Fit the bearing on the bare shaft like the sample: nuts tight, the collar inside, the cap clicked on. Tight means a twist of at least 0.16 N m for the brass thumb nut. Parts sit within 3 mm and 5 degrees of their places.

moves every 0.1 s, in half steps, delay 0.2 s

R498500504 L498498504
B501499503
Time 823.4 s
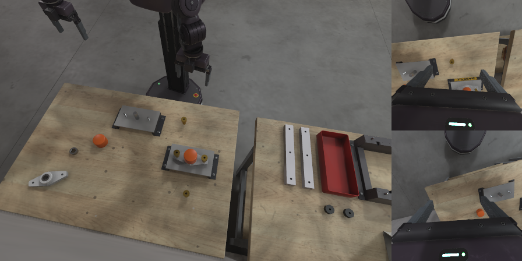C562 R373639430500600500593500463110e345565499 L495657387500600500593500463110e537566448

B505496511
R500498502 L500498502 B511493523
B517489534
B522486544
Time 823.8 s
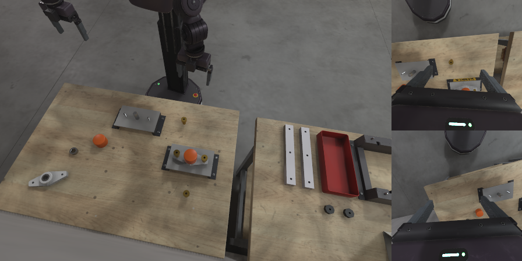C562 R375638426500600500594500467110e344565494 L498657388500600500594500467110e537566449

B526483552
B530481560
B533480566
B535479572
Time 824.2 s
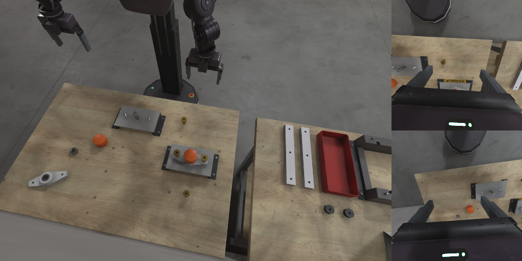C562 R381639406500600500598500482110e340565469 L509657388500600500598500482110e538566455

B537478574
B538477576
B538477576
B536478574
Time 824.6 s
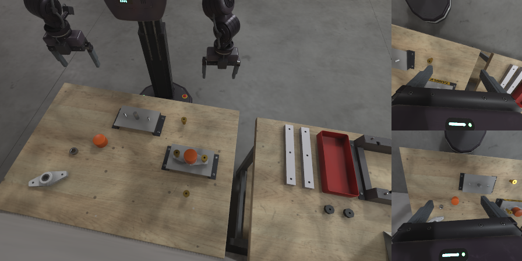C562 R397639382500600500600500505110e343565433 L526657393500600500600500505110e539566465

B535479570
B532481564
B529482558
B524484551
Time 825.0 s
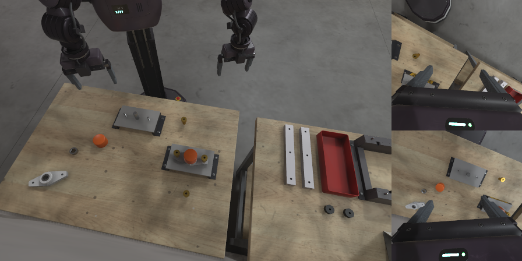C562 R417639361500600500596500527110e353565400 L540657401500600500596500527110e537566474

B519487541
B515491531
B510494520
B504497509
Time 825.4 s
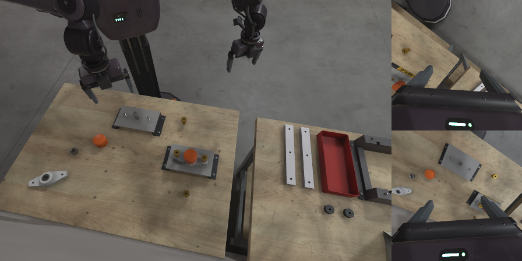C562 R431639352500600500592500539110e362565381 L548657407500600500592500539110e535566480

hold
hold
R476512491500490500472e492496504
R451530476500480500500e477488513
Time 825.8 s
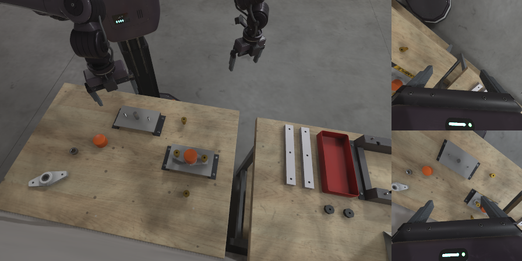C562 R433638351500600500591500541110e363565379 L549657408500600500591500541110e535566480

R432540467500472498500e463492514
R420546463500468498500e454508506
R414550464500466500500
R416550464500466500500
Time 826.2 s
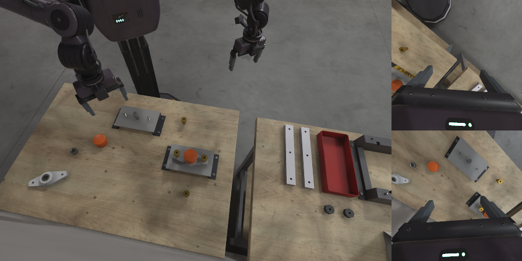C562 R419647344500600500581500558093e354564382 L549657408500600500591500541110e535566480

R418550464498466500500
R416552464498464500500
R416552464500464500500e462538492
R418554464500466500500e464548490
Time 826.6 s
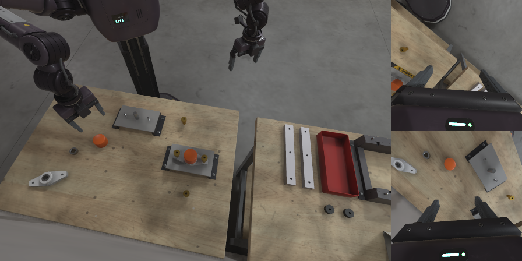C562 R401659335500600500562500578082e344570381 L549657408500600500591500541110e535566480

R418556464498466500500e464554490
R418554464498466500500e468554491
R418554466498466502500e474550493
R420556465498466502500e480550493
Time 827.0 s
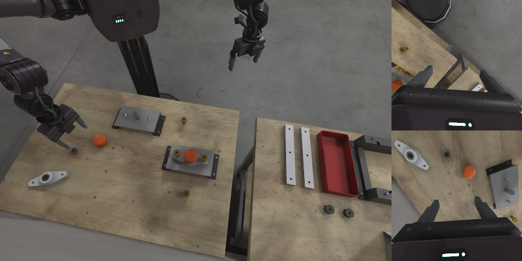C562 R383671326501600500540500592082e334582380 L549657408500600500591500541110e535566480

R422556465500466500500e486546493
R422556465500466500500e490544492
R422558465498466500500e494548490
R422558465498466500500e501544488
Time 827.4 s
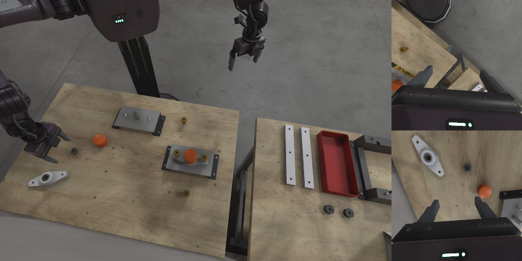C562 R365685318500600501514499599082e330592379 L549657408500600500591500541110e535566480

R422558465498466500500e507546486
R426556465498468500500e513546483
R429556469498470500500e521542481
R437550471498470500500e527542479
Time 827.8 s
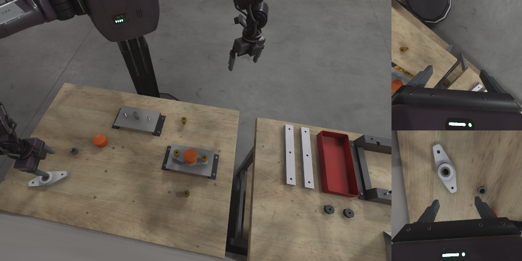C562 R348698309501600500489500599082e330603377 L549657408500600500591500541110e535566480

R453536478498478502500e529538483
R469522487498486502500
R486510497
R498500502500498500500
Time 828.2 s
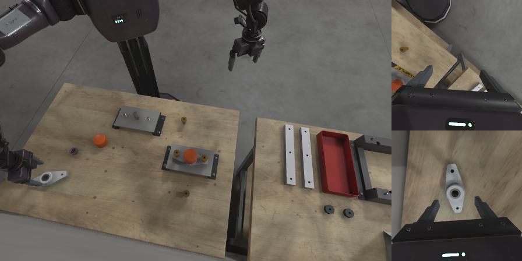C562 R337707303500600500472500596082e334610374 L548657408500600500591500541110e535566480

hold
hold
hold
hold
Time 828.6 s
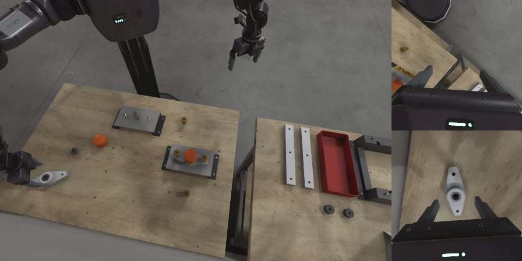C562 R337708303500600500471500596082e335610373 L549657408500600500591500541110e535566480

hold
R502496506
hold
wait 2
R502520500
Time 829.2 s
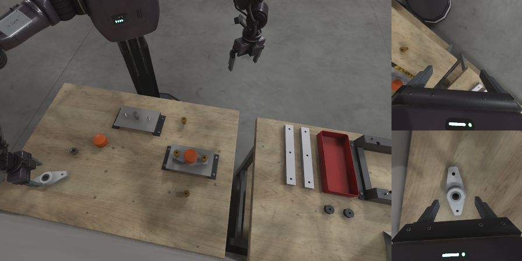C562 R337707303500600500471500596082e334610373 L549657408500600500591500541110e535566480

R506542498
R506550500
R504548502
R502540502
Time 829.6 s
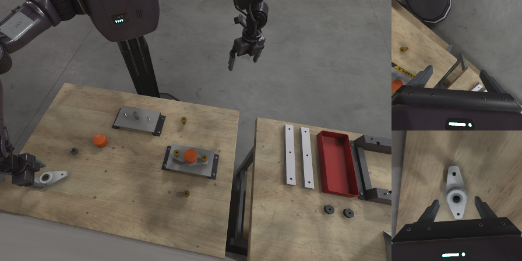C562 R338715303500600500471500596082e338615372 L549657408500600500591500541110e535566480

R500528504498500500460
R500514504498500500460
R498502504498500500460
R500498504
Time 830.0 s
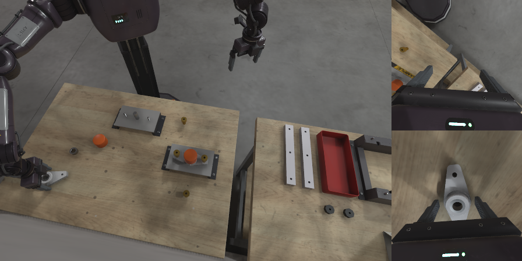C562 R338722302500600500471500596081e340619371 L549657408500600500591500541110e535566480

R500498504500500500460
R500498502500500500490
R500498504500500500490
R500498504500500500490
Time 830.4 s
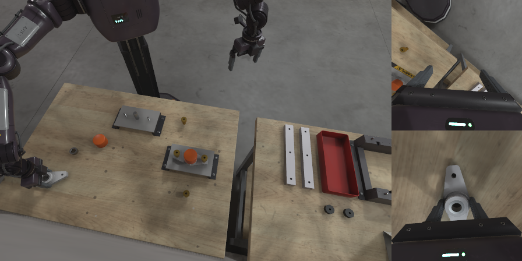C562 R338723302500600499471501596058e340619371 L549657408500600500591500541110e535566480

hold
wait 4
R504474508
R515450515502502500500
R540452534502508500500
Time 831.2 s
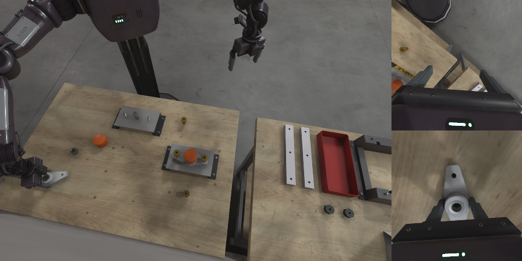C562 R338721303500600500471500596058e339617372 L549657408500600500591500541110e535566480

R566464555500510500500
R577468565500510500500
R579470565500512500500e475482517 Le500500492
R581476565502512498500e484484509
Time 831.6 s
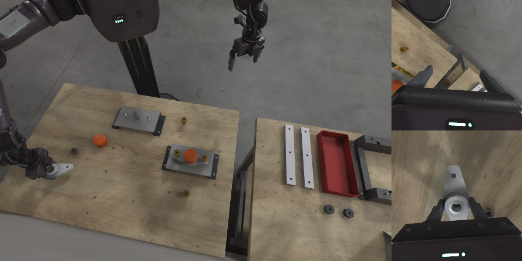C562 R350712313500600500477500597058e328611377 L548657408500600500591500541110e535566480

R581478565502512498500
R579478565500512500500
R577476565500512500500
R577478565502512500500
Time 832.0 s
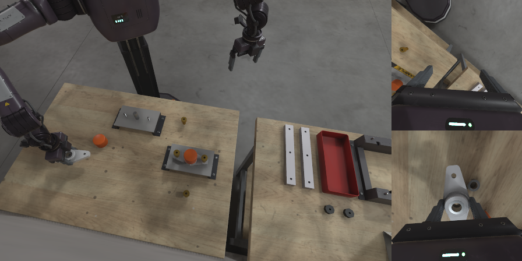C562 R368708327500600500487500599058e324609380 L549657408500600500591500541110e535566480

R579480565502512500500
R579480565500512500500
R577478565500512500500e527492481
R577478565502512498500e537488476
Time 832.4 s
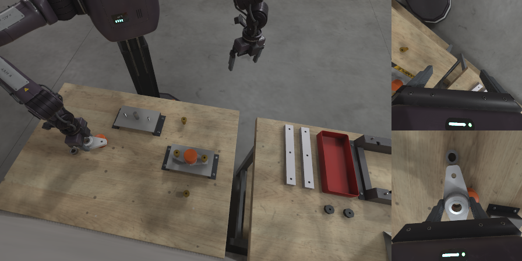C562 R383704340500600500495500600058e326609379 L549657408500600500591500541110e535566480

R579476565502512498500e539492474
R577478565500512500500e553482470
R577478563500512500500e565470467
R579480563500512500500e571470469
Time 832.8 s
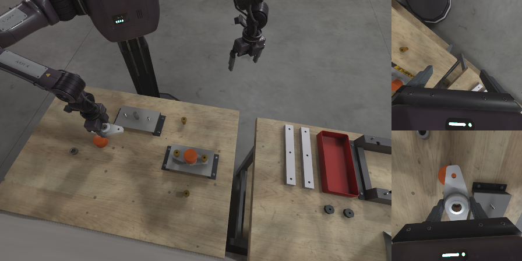C562 R402699356500600500506500600058e335606373 L549657408500600500591500541110e535566480

R577488565500512500500e575474471
R571496561500512500500e575478475
R564502555500510498500e573490481
R548506544502508498500e556504488
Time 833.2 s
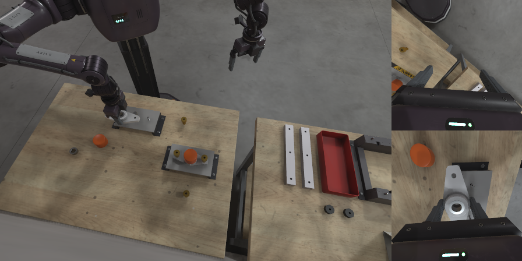C562 R420696369499600500515500599058e352600367 L549657408500600500591500541110e535565480

R529504527502506500500e540504492
R513502513
hold
hold
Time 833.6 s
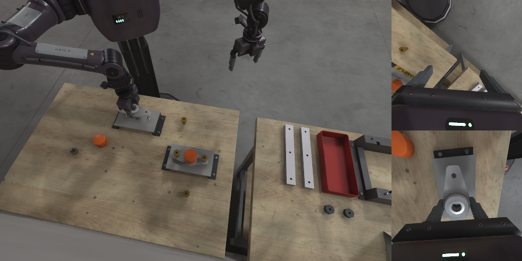C562 R428698376499600501520499598058e361600365 L549657408500600500591500541110e535566480

hold
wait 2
R496498500
hold
R496498500
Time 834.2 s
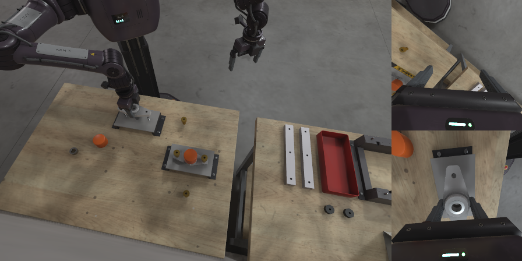C562 R428698376500600501519499598058e360600365 L549657408500600500591500541110e535566480

R496498500
hold
hold
R498500502498500498500
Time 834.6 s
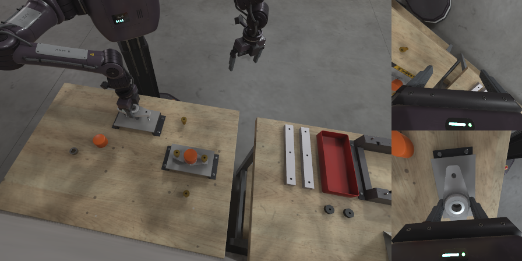C562 R427698376500600501519499598058e360600365 L549657408500600500591500541110e535566480

R498506502
R498508502498500498500
R498508500496500498500
R498508500
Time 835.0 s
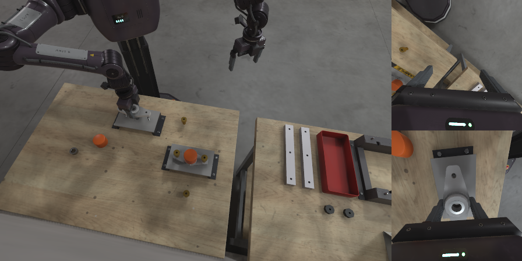C562 R427699376501600499519500598058e360601365 L549657408500600500591500541110e535566480

R498508502
R498508502
R498508502
R498508502
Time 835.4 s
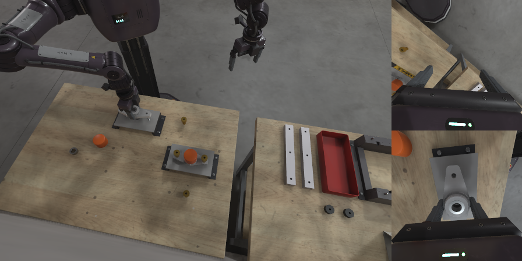C562 R427702376501600498519502598058e360602365 L549657408500600500591500541110e535566480

R498508500
R498506500
R498506502
R498508502
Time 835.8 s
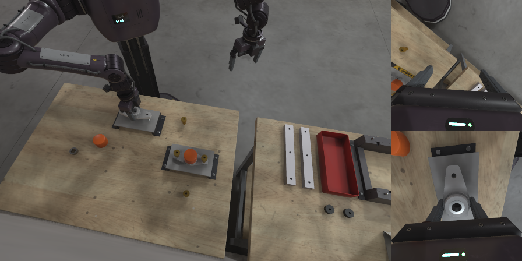C562 R427704376501600498519501598058e361603365 L549657408500600500591500541110e535566480

R498510502
R496508502
R498508502
R498508500
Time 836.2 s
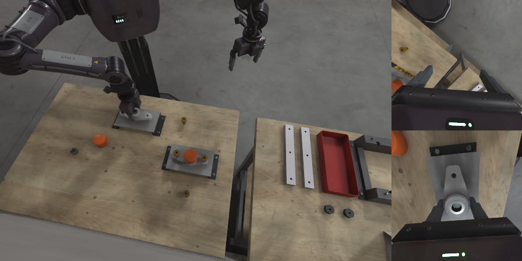C562 R427706376501600498519502598058e361605365 L549657408500600500591500541110e535566480

R498508500
R498508502
R498508502
R498508502
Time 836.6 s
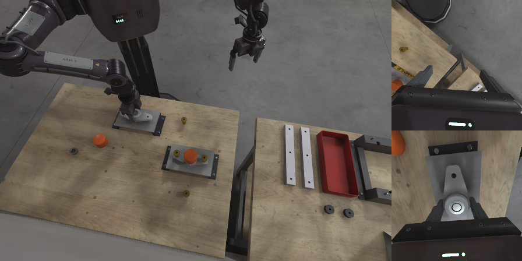C562 R427709376501600498519501598058e362606364 L549657408500600500591500541110e535566480

R496506502
R498506502
R498508502
R498508502
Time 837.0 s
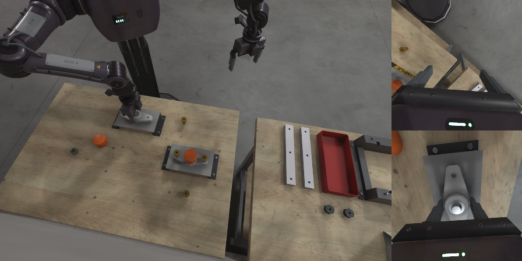C562 R427711376501600498519501598058e362607364 L549657408500600500591500541110e535566480

R498508502
R496506502
hold
hold
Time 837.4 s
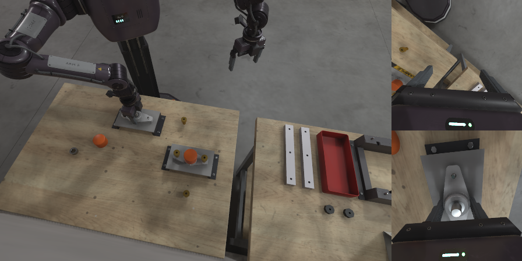C562 R427713376501600498519501598058e362609364 L549657408500600500591500541110e535566480

R498502502500500500515
hold
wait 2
R498500500
hold
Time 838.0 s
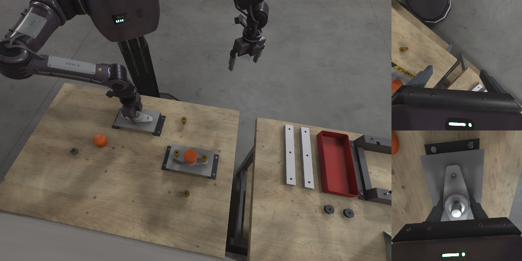C562 R427713376501600499519501598071e362609364 L549657408500600500591500541110e535566480

R500482500500500500478
R502456502502500502500e502472500
R520450501502482502500
R550464500500454500500
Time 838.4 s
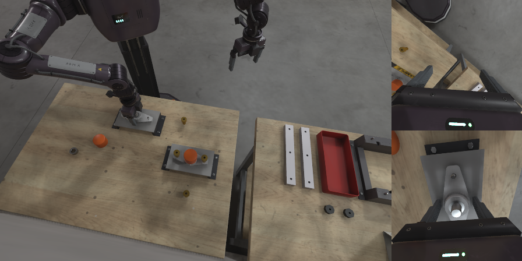C562 R427710376501600499519501598073e362606364 L549657408500600500591500541110e535566480

R570480499500436502500
R578488497500430502500
R580492498500428500500e580482506
R580494498500428498500e585480514
